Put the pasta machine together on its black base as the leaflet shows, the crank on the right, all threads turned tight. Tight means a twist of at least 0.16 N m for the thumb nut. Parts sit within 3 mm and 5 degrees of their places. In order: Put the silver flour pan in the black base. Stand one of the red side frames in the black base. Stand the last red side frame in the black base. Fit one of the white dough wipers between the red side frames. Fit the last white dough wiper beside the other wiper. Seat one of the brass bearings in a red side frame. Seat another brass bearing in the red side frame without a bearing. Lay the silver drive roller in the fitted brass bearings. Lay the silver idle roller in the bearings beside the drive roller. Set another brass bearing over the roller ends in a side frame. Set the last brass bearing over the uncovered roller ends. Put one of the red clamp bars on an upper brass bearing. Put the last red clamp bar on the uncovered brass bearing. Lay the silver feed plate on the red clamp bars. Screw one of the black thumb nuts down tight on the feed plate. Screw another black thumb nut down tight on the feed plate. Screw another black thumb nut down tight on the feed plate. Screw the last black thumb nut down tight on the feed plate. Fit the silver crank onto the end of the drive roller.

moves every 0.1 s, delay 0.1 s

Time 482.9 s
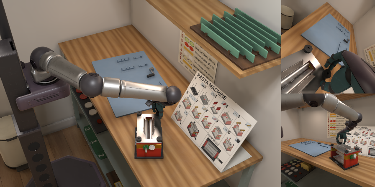C540 R520783553500600500465500594035t515522625i524572625m506572625r490540566l478539559e449709520

Rt500511500i500488500m500489500
Rt500501499i499500499m500499499
Rt501507497i499499498m499497497r500501498l501500498
Rt501514494i498496497m499494495r500500497
Rt501514495m500493496l501500497
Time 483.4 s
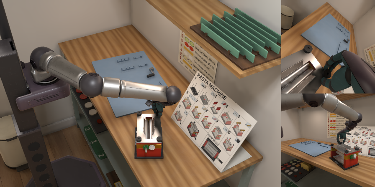C540 R520783553500600500465500594018t515531624i523564625m506565625r490540564l479539558e449709520

R499498501t501512497i499494499m500491498r500500497
Rt500508498i500495499m500493498r500500497l500500498
Rr500500497l500500498
R499498501r500500497l500501498
Rt500510497i499496499l500501498
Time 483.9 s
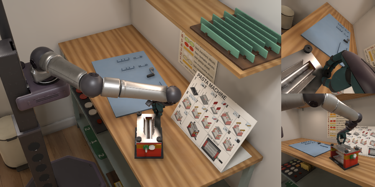C540 R520783554500600500465500594018t515531624i524563625m506564625r491540559l479540554e449709520

Rr499501497l500501498
hold
Rt500512496i499495498m500492497l500501498
R499498501500504500500t501521493i499491497m499488495r500502499l500501499
R499498501500509500500t501524491i499489496m499487494
R499498501500517499500t502526490m499486494e484505483
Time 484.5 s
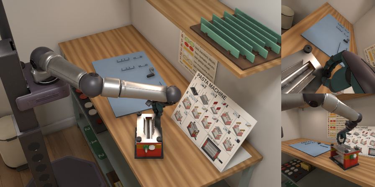C540 R520783554500600500465500594017t515531624i524563625m506564625r490541557l478542551e449709519

R499498501500524499500t502529488i498487496m499484493r500501499
R499498501500528499500t504532486i497487496m499482492
R499498501500530500500t505534484i497486495m500481491
R499498502501530500500
R499498502501530500500t508533484
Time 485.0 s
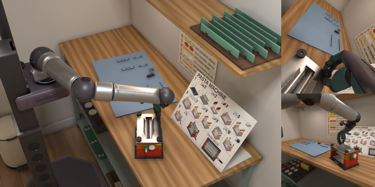C540 R520783554500600500500500600015t511532623i525561624m507564625r490543556l478542551e440708510

R499498501500526499500
R500498501500521499500t512533484i496488495
R501498501500516499500
R502498500500514499500t516533485m497479490
R503498500500510499500
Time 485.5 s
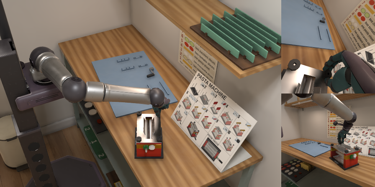C540 R520783554500600500531500595013t506533623i525558624m508565625r490543556l478542551e433704506

Rt519533484i496490496
hold
Rt521533484
hold
Rt522534483m498479489
hold
Rt524534483i496489495m497478489
Rt513518494i498494498m498488495
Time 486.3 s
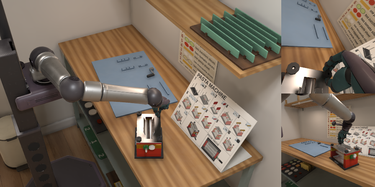C540 R520783554500600501536499593013t506533622i525558624m508565625r490543556l478542551e432703506

R503497500t499500500i500499500m501500500
R502497500499502500500t499498500i500502500m504503501
Rt500496500i500504500m501504500
R501497500t503489500i499511500m502510499r500499502l500499501
R499499500500501500500t507489501i499512500m500506500r500497503l500500503
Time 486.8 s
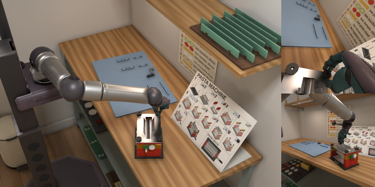C540 R520783554500600500537500593021t506529623i526563624m507568625r490543556l478542551e433702506

R498499500t507493501i498509501r500498506l500499504
Rt505498501i499503501m499499500r500499504
Rt503500501l501497504
Rr500500502l501498503
R498497501t502501500r500500504l501499503
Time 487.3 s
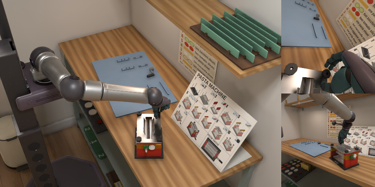C540 R520783554500600501538500592037t514520624i524573625m507573625r490540562l478539557e432702506

R498488502t502508499i499496500m500497500r500500503
R496477505t501504500i500497500r500500502
R490468519t501509498i499495499m500496499
R482465533t500499500i500499500m499500500r500500501
R480469539m500500501
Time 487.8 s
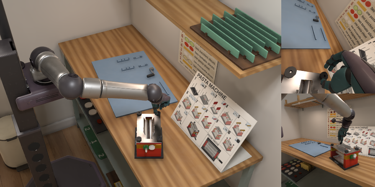C540 R519776557500600500538500592025t516528623i523568625m506569625r490540565l479539559e430696506

R481476535t499496501
R488486523i500501500
hold
R497498504
hold
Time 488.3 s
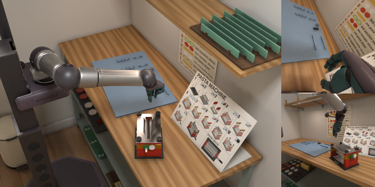C540 R513768567500600500538500592030t515524624i524569625m506569626r490540566l479539559e429689508

hold
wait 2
R499502503498499499500
R500506508496498499500
R501512515493496497500
R502517522490494496500
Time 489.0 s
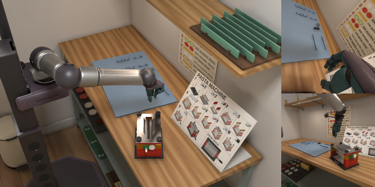C540 R513769569501600498537502593030t515524624i524569625m506569626r490540566l479539559e430689508

R501521528487491494500
R501524534485489492500
R500525539484486489500
R499525544483483487500
R497523548483479484500e531474550
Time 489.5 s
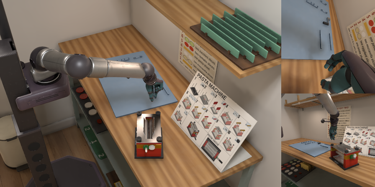C540 R515779580512597480524517596030t515524624i524569625m506569626r490540566l479539559e439684518

R493521553484476482500e529471556
R489517557487473481500e526469562
R484513560489470481500
R478509562492467482500
R471505564495465483500
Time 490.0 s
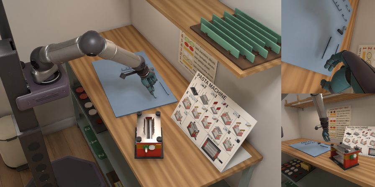C540 R513787602545584472496534594030t515524624i524569625m506569626r490540566l479539559e451673540

R463502563497464486500
R455499561499463488500
R449498556501463492500e492475563
R443496550502464495500e487478556
R440496542502466498500e485481547
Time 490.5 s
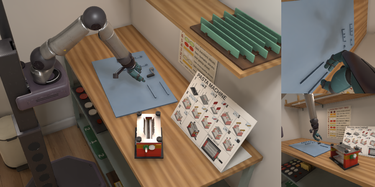C540 R495786631569573504453541578030t515524624i524569625m506569626r490540566l479539559e450659574

R438495534502469500500e482481545
R441494526502472502500e481483542
R444494520502475503500e480485536
R450494514502479504500e481487530
R457495509501483504500e483490524
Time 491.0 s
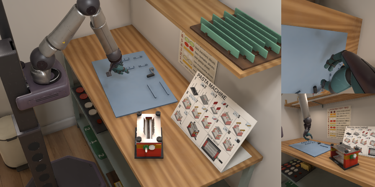C540 R471784643560573532425538554030t515524624i524569625m506569626r490540566l479539559e442652590

R467495505501487503500e486492518
R476496502500490503500
R486498501
R493499500
hold
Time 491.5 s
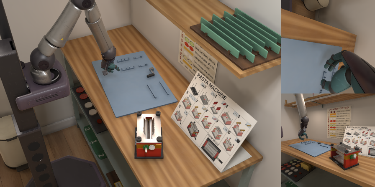C540 R461783645552575540417535544030t515524624i524569625m506569626r490540566l479539559e438649594

hold
hold
R499499499
R499499498
hold
R500499498
R500499498
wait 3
R507501502499491502500
